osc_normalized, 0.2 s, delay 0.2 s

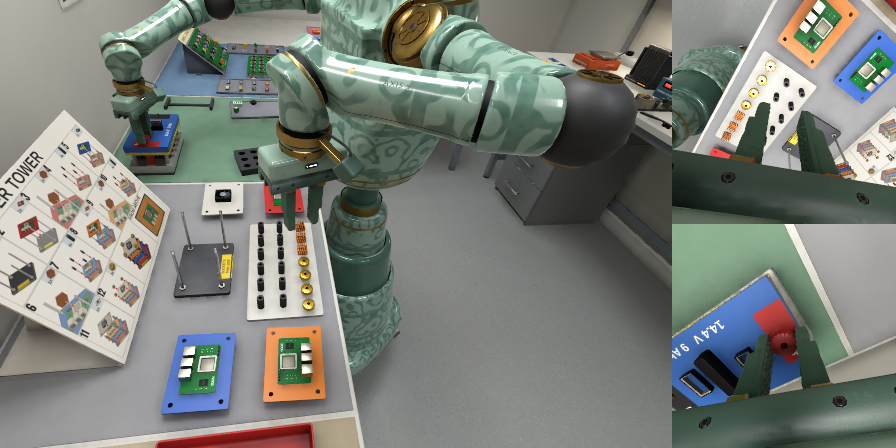R 569 -193 975, -1 -1 -100, 46 89 -1, 23. L 292 391 1125, 0 -1 -100, 98 19 0, 28. Base. Camera 407 806 1488, -29 -70 -65, -95 31 9

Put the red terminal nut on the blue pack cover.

[-0.003, 0.000, -0.013, 0.000, 0.000, 0.000, 0.76, 0.000, 0.000, 0.000, 0.000, 0.000, 0.000, 0.50, 0.000, 0.000, 0.000]
